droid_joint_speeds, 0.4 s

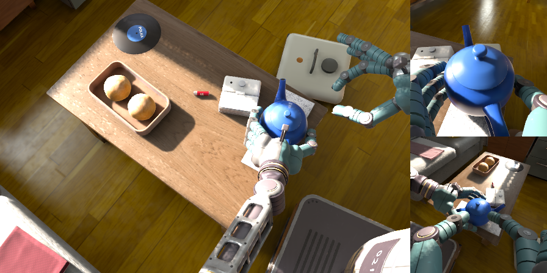R joints 85 39 7 143 100 45 -121, 369 -404 785, 75 27 -60, 35 -94 2, 45, tips 0 -38 232, 37 164 206, 0 35 235, -37 164 206. L joints 26 106 33 99 -9 -15 -16, 490 -349 557, 14 -81 -57, -98 -17 0, 160, tips 0 96 232, 37 -88 235, 0 -92 234, -37 -84 235. Torso joints 65. Camera 460 158 1727, 20 -29 -93, -89 -44 -5

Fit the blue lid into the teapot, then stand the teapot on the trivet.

[0.00, 0.00, 0.00, 0.00, 0.00, 0.00, 0.00, 0.78, 0.000, 0.000, 0.000, 0.000, 0.000, 0.000, 0.000, 0.000, 0.000, 0.000, 0.000, 0.000, 0.05, -0.14, -0.01, 0.18, 0.02, -0.04, 0.01, 0.03, 0.000, 0.025, 0.003, 0.000, -0.038, 0.001, 0.000, -0.042, 0.001, 0.000, -0.039, 0.002, 0.000]
